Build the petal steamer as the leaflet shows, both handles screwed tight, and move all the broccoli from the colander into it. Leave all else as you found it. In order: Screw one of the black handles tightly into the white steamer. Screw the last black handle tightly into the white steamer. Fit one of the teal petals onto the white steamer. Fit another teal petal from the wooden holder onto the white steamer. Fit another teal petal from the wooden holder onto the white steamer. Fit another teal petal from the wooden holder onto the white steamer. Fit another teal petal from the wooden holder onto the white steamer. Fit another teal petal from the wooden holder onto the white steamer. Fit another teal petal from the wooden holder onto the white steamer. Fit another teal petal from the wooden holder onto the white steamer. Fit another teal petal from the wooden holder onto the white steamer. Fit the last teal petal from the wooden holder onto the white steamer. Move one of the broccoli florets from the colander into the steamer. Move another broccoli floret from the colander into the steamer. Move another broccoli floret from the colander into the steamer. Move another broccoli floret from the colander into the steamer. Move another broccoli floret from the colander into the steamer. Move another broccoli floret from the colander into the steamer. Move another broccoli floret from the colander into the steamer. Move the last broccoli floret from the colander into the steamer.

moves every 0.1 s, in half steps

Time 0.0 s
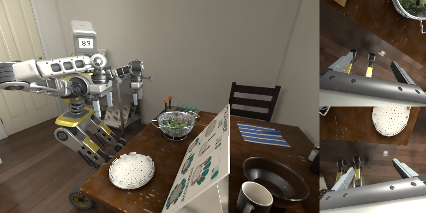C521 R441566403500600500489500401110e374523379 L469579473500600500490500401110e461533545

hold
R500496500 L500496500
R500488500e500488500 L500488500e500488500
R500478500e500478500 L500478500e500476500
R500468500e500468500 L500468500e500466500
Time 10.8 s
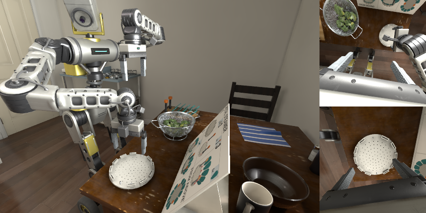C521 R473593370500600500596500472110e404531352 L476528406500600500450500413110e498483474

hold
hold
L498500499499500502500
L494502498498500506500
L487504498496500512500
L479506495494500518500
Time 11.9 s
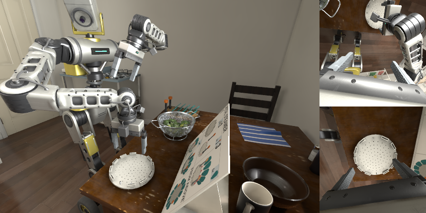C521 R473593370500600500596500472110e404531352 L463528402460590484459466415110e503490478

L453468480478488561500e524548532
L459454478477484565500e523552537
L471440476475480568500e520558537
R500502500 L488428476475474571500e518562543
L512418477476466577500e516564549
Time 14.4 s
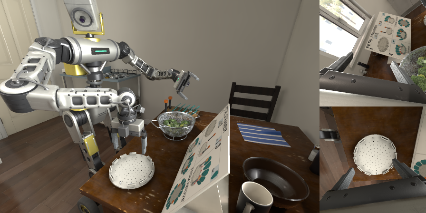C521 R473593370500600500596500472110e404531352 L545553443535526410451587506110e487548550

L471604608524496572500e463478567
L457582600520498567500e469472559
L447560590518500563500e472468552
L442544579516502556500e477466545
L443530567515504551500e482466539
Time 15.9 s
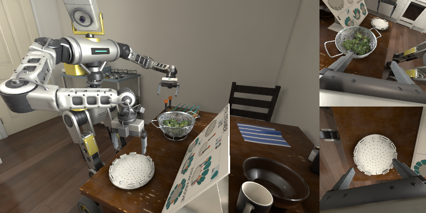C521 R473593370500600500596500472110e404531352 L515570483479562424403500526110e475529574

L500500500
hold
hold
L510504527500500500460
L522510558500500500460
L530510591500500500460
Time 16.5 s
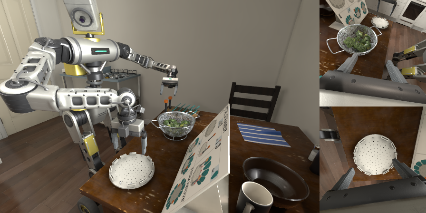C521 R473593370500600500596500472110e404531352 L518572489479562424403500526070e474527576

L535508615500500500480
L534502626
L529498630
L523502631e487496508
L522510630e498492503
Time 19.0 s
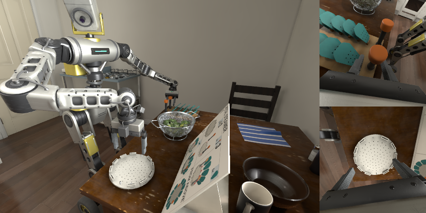C521 R473593370500600500596500472110e404531352 L526609537481563425403500525050e472543568

hold
R500500500500500500460 L500498500500500500460
R500500500500500500460 L500500500500500500460
R500500500500500500460 L500500500500500500460
R500500500500500500487 L500500500500500500483
hold
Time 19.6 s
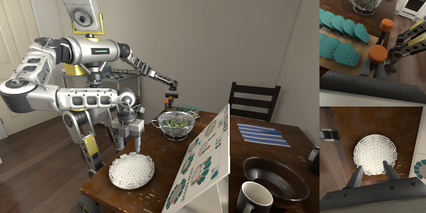C521 R473593370500600500596500472058e404531352 L526609537481563425403500525015e472543568

hold
R502492511500500497500 L500490500499502502500
R504480532499500494500 L500470500
R508464560500500490500 L504448488498502499500
R512448585501500486500 L506432468499500494500e485462534
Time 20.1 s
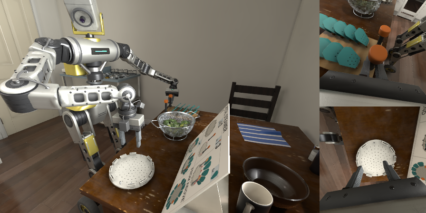C521 R474591375503600500596497472058e404531352 L526604537480562424403500526015e471540571

R514440599500500483500 L512428437499500492500e488460531
R513436604500500480500 L514432406500502490500
R512436605500500480500 L508440387498502489500
R512436605501500481500 L496446380499500487500
R513436604500500483500 L480454379499498487500e496492505
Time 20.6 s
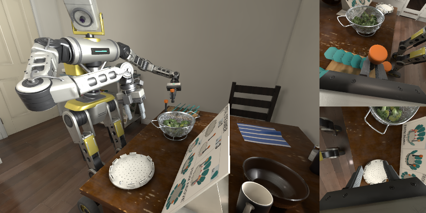C521 R477574402520598499594481472058e414531356 L528587515484564425404508528015e469533575

R514438602500500483500 L470460379498500489500e504494501
R511446590502500484500 L463468378498500489500e511498495
R508458570501500488500 L455474378498500489500
R505474544500500493500 L449478381500500490500
R501490518 L445484383500500490500
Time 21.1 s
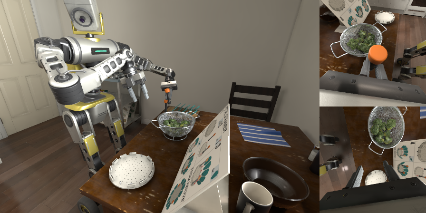C521 R480560425534594500590468472058e429530365 L518578482491565425406518528015e473533573

L440490382499500492500
L439494381499500492500
L437498382500500490500
L437502382500500490500e511586411
L439508384500500490500e501588397
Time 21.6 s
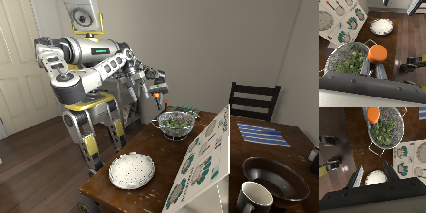C521 R480559426534594500590467472058e429530366 L499576447496566425408527528015e478550557

L441512385500500490500
L447512399499500492500
L458512422499500494500
L474508451501500496500
L488504479
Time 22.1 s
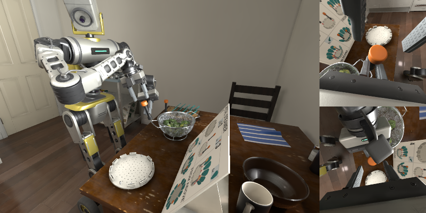C521 R480559426534594500590467472058e429530366 L487579424501565424410533528015e476565533

hold
hold
L502500501
hold
R502504501
R507518500
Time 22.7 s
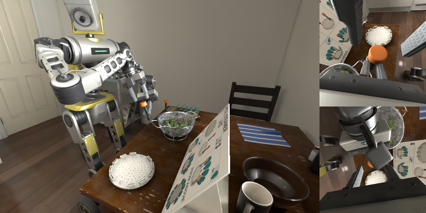C521 R481560426534594500590467472058e429530366 L487579423501566425410533528015e476565533

R512534501
R513542502500500497500
R513540502
R507524500
R502508501
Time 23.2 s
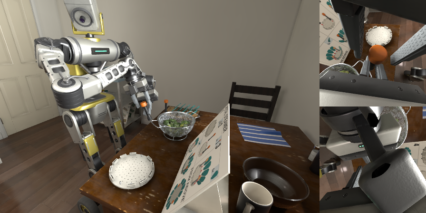C521 R483568426535594500590466472058e428534367 L487579423501566425410533528015e476565533

hold
hold
R500500500500500500460
R500500500500500500460
R500500500500500500460
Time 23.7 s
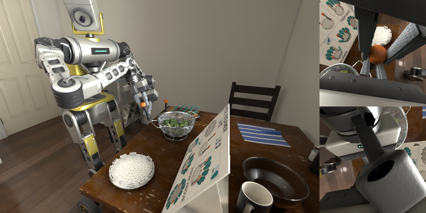C521 R483569426535594500590466472030e428534367 L486579423500566425410533528015e476565533

R500500500500500500490
R500500500499500502490
R500500500499500502490
hold
R497500500
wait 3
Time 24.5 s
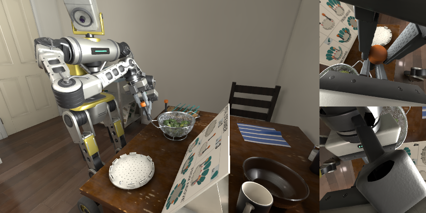C521 R483568427535594499590466472030e428534367 L486579423500565424410533528015e476565533

L500500500500500500540
L500500500500500500540
L500500500500500500526
hold
R498500486
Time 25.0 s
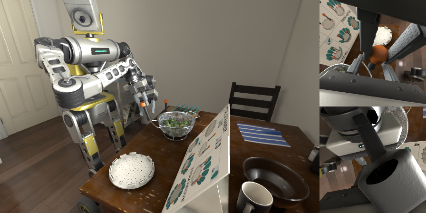C521 R483569426535594499590467472030e428534367 L487579423501565424410533528056e476565533

R491500461
R482506430502500504500
R475516402501500508500
R475526385501500513500 L495502489503496502500
R476532381500500517500 L490504473507492508500
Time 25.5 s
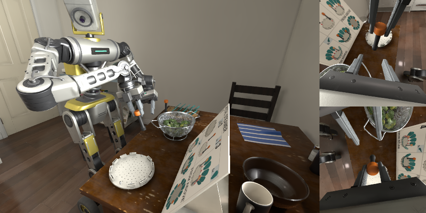C521 R478573403528596500592473472030e413531356 L486579422501566425409531527056e476565532

R476532381500500517500 L481506449513484517500
R476534381500500517500 L472508427518476523500
R477534379500500517500 L465508415521470525500
R477532379500500520500 L465508412523470527500
R476532381499500519500 L467506424519474524500
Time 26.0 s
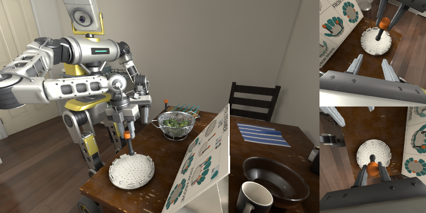C521 R471582371510599501596490472030e397527349 L478581401501579438401507508056e472569503

R476532383500500517500 L474504444514480518500
R478528397499500514500 L485502467509488511500
R485520422499500512500 L493500485
R491512451499500509500
hold
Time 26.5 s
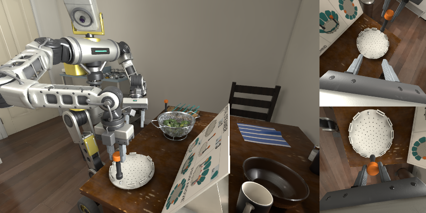C521 R467588349499600501596501472030e395526348 L475582395500582443400500500056e469567491

R500500497
hold
R500500500
R500506500 L501508491500500500460
R503518500 L504522478500498500460
R504522498e504500501 L507540460500498500462
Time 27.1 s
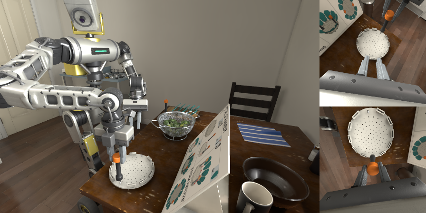C521 R467589349499600500596501472030e396527348 L475584393500582443400500500016e469567490

R501518498 L510556443
R501508498 L508570441
R502504501 L503580452
R500502503 L496576472498500499500
R499502502 L490560493
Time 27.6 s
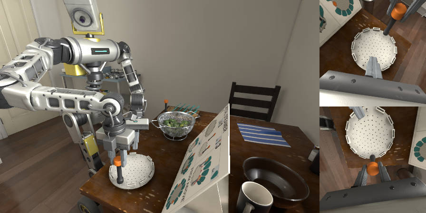C521 R468592349499600500596501472030e396527348 L476601381500582443400500500000e466565483

R497504500 L489536505
R500506500 L495516504
hold
R500502500
hold
hold
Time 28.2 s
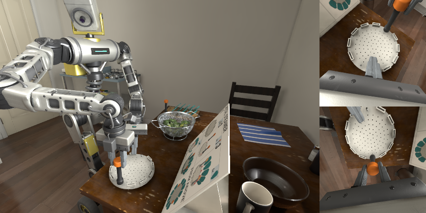C521 R467593349499600500596501472030e396527349 L475607381500582443400500500000e464566484

R500502500 L499510502
R500504500 L499520502
R500506500 L499526502
R500506500500504500500 L498524499500502500500
R500504500500528500500 L497524500
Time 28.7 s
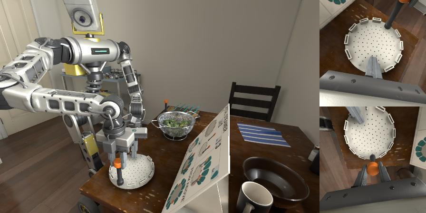C521 R467594349500600500595500469030e396527349 L474613381500582443400500500000e463567484

R500502500500558500500 L500520500
R500502500499588502500 L500514500
R502502501500608503500
R502502501502614501500
R500502503502616501500
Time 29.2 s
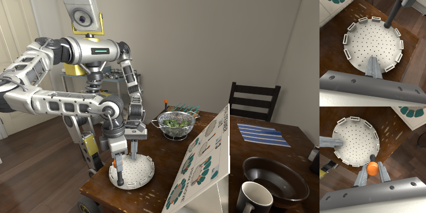C521 R467594349500600500535499406030e396530350 L474613381500581442400500500000e463567484

R500502503500618503500e503506502
R500502503502618501500
R500502503502616501500
R500502503502616501500
R500502503502616501500
